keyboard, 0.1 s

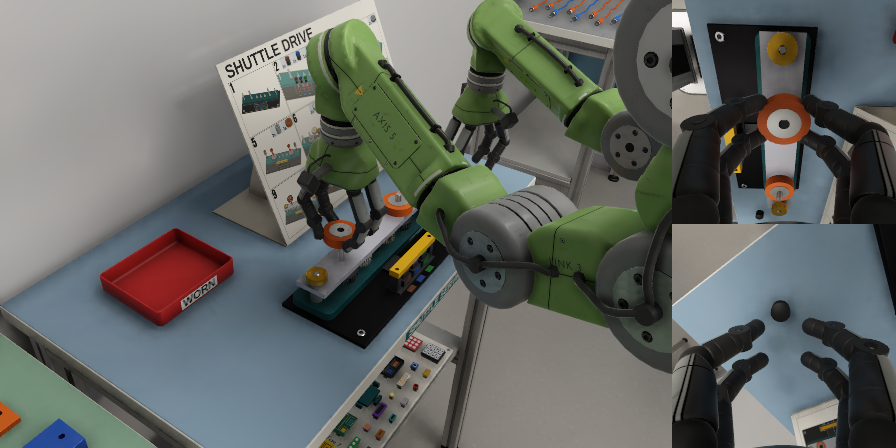R 256 599 1004, 0 100 0, -90 -1 -43, 33, tips 18 -25 147, 18 24 146, -18 24 147, -18 -24 147. L 17 545 724, 0 100 0, -82 0 57, 30, tips 19 23 146, 18 -23 146, -18 -23 147, -18 23 146. Base. Camera 1530, 1 59 80, 100 -2 0

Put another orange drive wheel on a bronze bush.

R> x1 L> d2 s1 x15
